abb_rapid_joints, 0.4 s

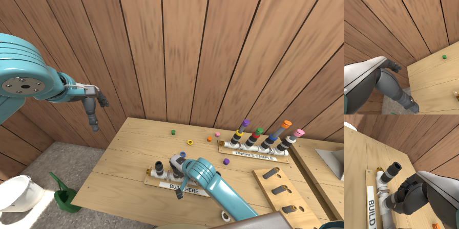R joints -2 14 -35 126 -2 -76 16, 337 -75 127, 1 1 -100, 92 38 1, 34, tips 15 21 124, 21 70 126, 4 70 125. L joints 79 41 -51 127 59 -110 67, 441 172 439, 0 0 -100, -100 0 0, 96, tips 15 12 123, 21 -106 124, 4 -106 125. Torso joints 399. Base. Camera 122 -14 701, 72 -13 -68, -17 -98 0
T_ROB_R: MoveAbsJ [-2.5,14.0,-34.6,125.7,-1.9,-76.3,16.2], vmax, fine, tool0;
T_ROB_R: g_MoveTo 34.1;
T_ROB_R: Set_thumb [14.8,21.3,124.4];
T_ROB_R: Set_index [21.1,70.5,125.8];
T_ROB_R: Set_middle [3.5,70.2,125.4];
T_ROB_L: MoveAbsJ [78.8,41.4,-51.4,126.6,58.9,-109.5,66.7], vmax, fine, tool0;
T_ROB_L: g_MoveTo 96.0;
T_ROB_L: Set_thumb [15.2,12.0,123.1];
T_ROB_L: Set_index [21.2,-105.7,124.2];
T_ROB_L: Set_middle [4.1,-106.2,125.3];
Set_torso [398.8];
Set_base [0.0,0.0,0.0];

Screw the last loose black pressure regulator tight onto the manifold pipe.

T_ROB_R: MoveAbsJ [7.6,25.7,-36.8,122.0,27.8,-70.6,-5.8], vmax, fine, tool0;
T_ROB_R: g_MoveTo 41.9;
T_ROB_R: Set_thumb [14.8,17.4,124.4];
T_ROB_R: Set_index [21.1,75.2,125.7];
T_ROB_R: Set_middle [3.5,75.8,125.4];
